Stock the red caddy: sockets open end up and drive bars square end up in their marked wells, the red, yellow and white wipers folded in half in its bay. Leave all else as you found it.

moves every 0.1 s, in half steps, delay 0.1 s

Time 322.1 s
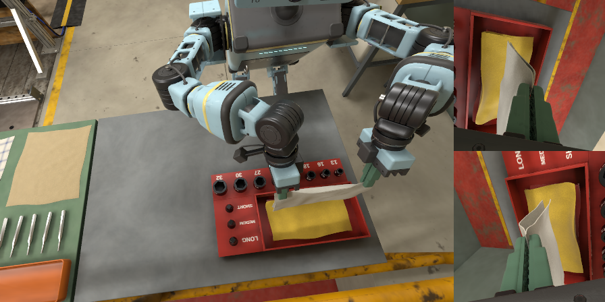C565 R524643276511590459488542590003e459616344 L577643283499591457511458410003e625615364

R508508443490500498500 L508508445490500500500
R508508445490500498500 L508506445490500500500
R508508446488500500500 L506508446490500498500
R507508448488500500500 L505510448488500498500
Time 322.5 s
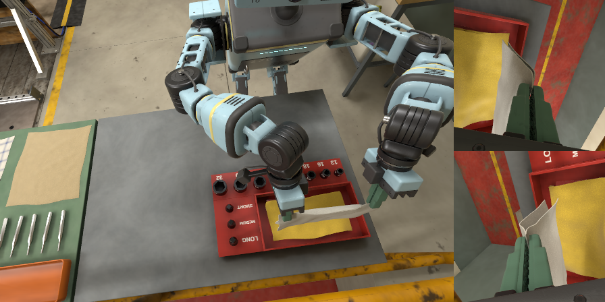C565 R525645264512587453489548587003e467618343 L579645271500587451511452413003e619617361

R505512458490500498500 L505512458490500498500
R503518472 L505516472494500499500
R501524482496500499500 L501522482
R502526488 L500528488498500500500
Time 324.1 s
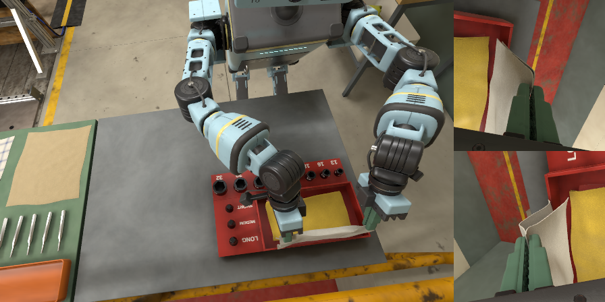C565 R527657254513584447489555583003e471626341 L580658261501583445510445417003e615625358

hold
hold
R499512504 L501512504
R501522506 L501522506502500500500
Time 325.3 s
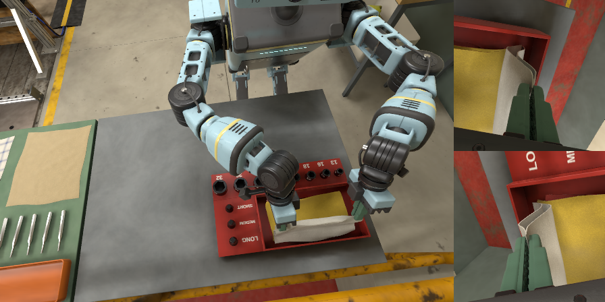C565 R526670263512589456489546588003e464631340 L579671271499589455511455411003e622630359

R497530530512500502500 L495530530512500500500
R496530532512500500500 L497530530512500500500
R496528532512500500500 L497528530512500502500
R497528530512500502500 L497528530512500502500
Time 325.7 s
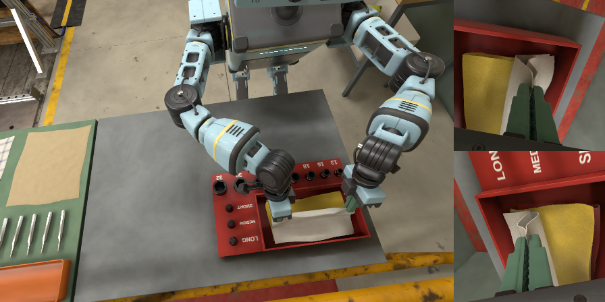C565 R525676269511592463489538592003e462632340 L578677276499592462512462408003e624631360

R497524528510500502500 L497524528508500501500
R495520526506500501500 L497522526506500501500
R495518526504500501500 L495518526506500501500
R497518526506500501500e487502502 L495518528506500501500
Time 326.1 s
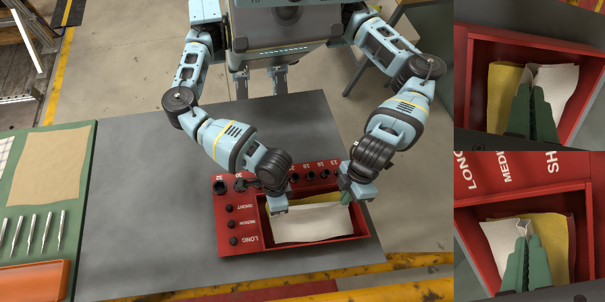C565 R524681275510594468488533594003e460634341 L578682283497594467512468406003e627634361

R495518526508500501500e487498502 L497518526506500499500e511502506
R496514522506500501500 L498516522506500499500e509496506
R500508514 L498506512
hold
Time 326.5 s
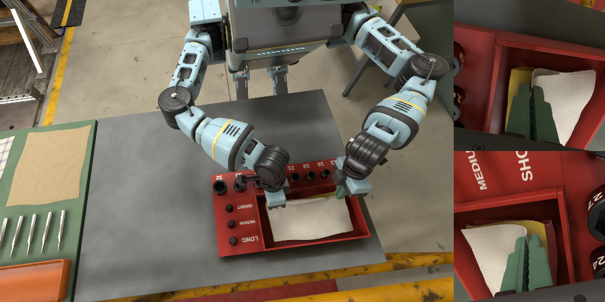C565 R524685281510595472488529595003e457635341 L577685288498596471512471405003e629634361

hold
hold
hold
R500498500500500500515 L500500502500500500515
hold
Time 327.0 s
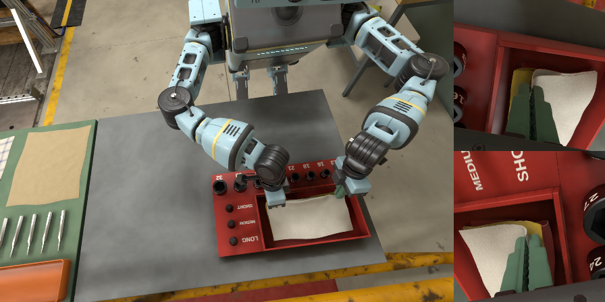C565 R524685281510596472488529595003e457635341 L577685288498596471512472405003e630634361

hold
hold
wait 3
R498496498 L500496500
R498490498 L498490500
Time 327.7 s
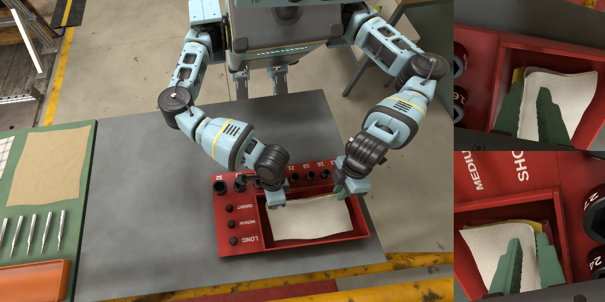C565 R524685281510596472488529595018e457635341 L577685288498596471512472405018e630634361

R500482502502500498500 L497482504
R499478508 L499478508
R498474510502500500500 L501474508502498500500
R500472510504500501500 L500474510
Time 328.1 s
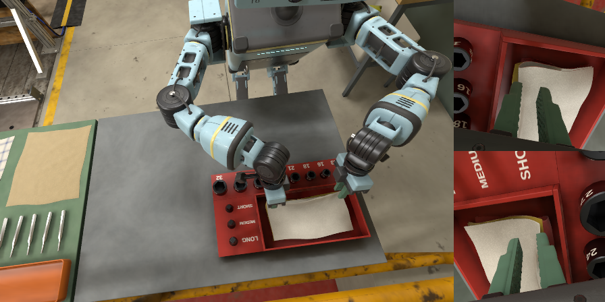C565 R523681282510596473488528595018e456633341 L577681289498596471512472405018e630632362

R498472510 L498472510504500501500
R498472510504500501500 L498470510
R498466510506500501500 L498466512506500501500
R500464510508500501500 L500464512508500501500
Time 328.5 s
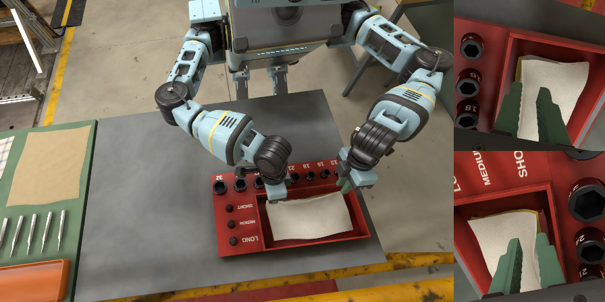C565 R523674284510597476488525596018e456630342 L576675291497596474513474404018e630629362

R500466510508500501500 L498466510508500501500
R499470508506500501500 L499472508506500501500
R499482506 L499484504504500501500
hold
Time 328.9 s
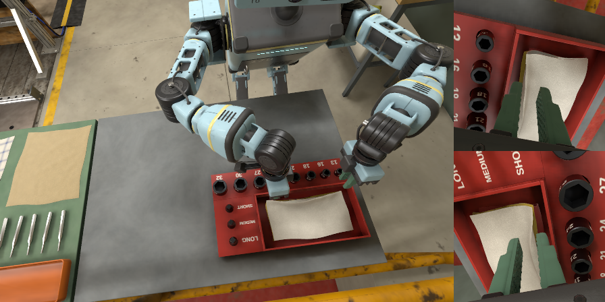C565 R523667286509598481488520597018e458627342 L576668293496598479513479403018e629626362

hold
hold
R498498512502500500540 L500498512500500500540
R495496526502500500540 L501494529500500500540
R493492541500500500540 L500490543500500500540
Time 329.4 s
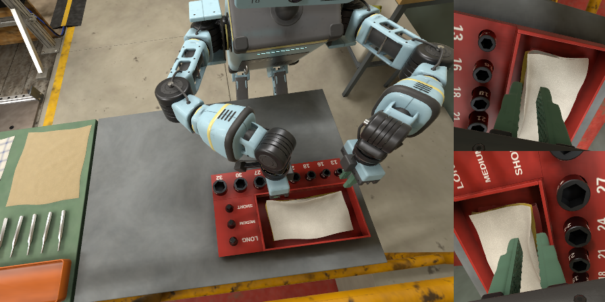C565 R523667287509598481488519597019e457626342 L576668294496598479513480403021e629626363

R488488555502500500540 L501488553502500500540
R486486567502500500540 L500486567502500498540
R486484577502500500540 L502486580502500498540
R485484583504500501533 L501484586504500501531
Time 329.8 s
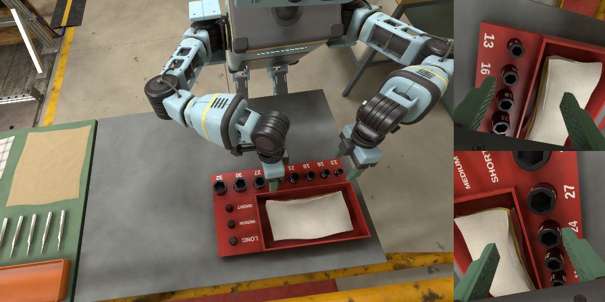C565 R521664298509598482488519597077e450625344 L576665306496598480513480403079e636624366

R485482585e462484518 L501482586e536484527
R483482584504498503500e466482518 L501482586
R483484586e468482519 L501484587504500501500
R484484587504500501500e472484517 L501484587
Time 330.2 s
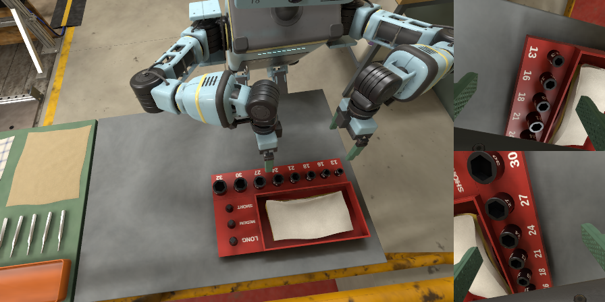C565 R517660317508598483488518598110e441622348 L576661325496598481513481403110e645621372

R485482585 L501482586504500501500
R486484577504500501500 L500484579
R488486569 L500488569504502499500
R490488555 L500490555
